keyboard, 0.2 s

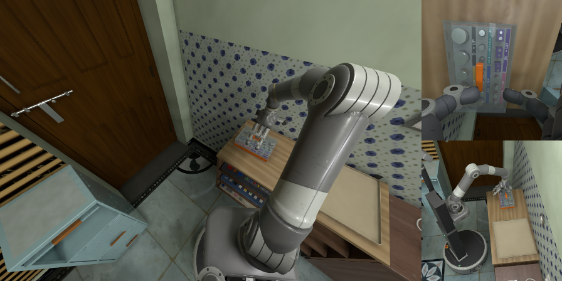R 301 640 565, -2 100 -2, -59 -3 -81, 33, tips 0 -30 158, 30 117 164, 0 27 160, -30 115 165. Base. Camera 1652, 0 78 63, 100 0 0

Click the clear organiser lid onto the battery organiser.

> a4 r25 s15 index 0 2 0 ring 0 5 -4
